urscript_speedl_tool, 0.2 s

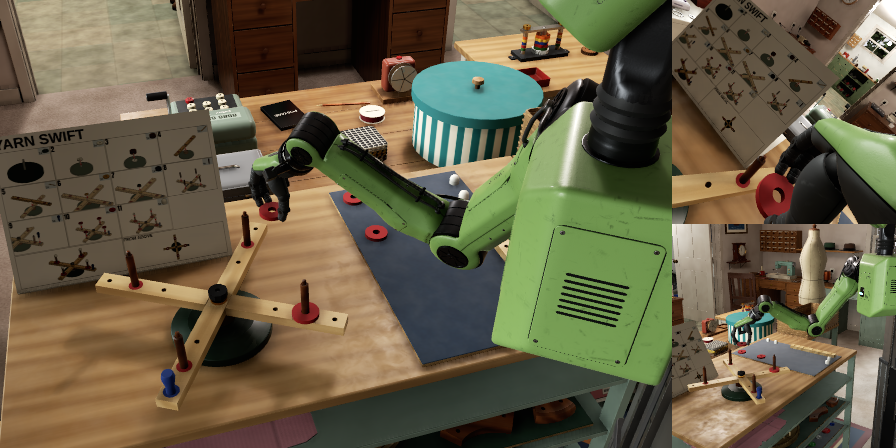R -113 765 1065, -2 100 4, -61 -5 79, 41, tips 14 16 124, 24 73 125, 6 72 125, -10 42 57. Base. Camera 947, 0 60 80, 100 -1 0

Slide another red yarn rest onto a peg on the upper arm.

speedl(in_tool([0.098, 0.155, -0.080, 0.19, 0.01, -0.08]), a=5)
rq_move(185)
set_thumb([0.005, 0.008, -0.001])
set_index([0.000, 0.000, 0.000])
set_middle([0.000, -0.005, 0.000])
set_ring([0.000, 0.000, 0.000])
set_base([0.000, 0.000, 0.00])
